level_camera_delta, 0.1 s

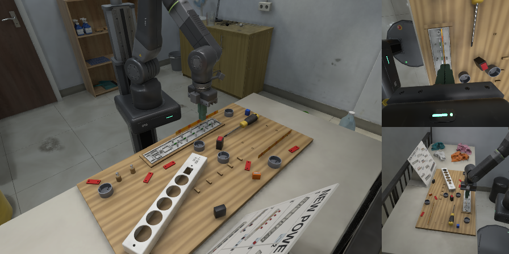R 29 465 726, 0 100 0, 65 0 -76, 1. Base. Camera 556, -2 58 82, 100 3 0

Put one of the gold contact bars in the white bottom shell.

R474521503500500501499 B500500500
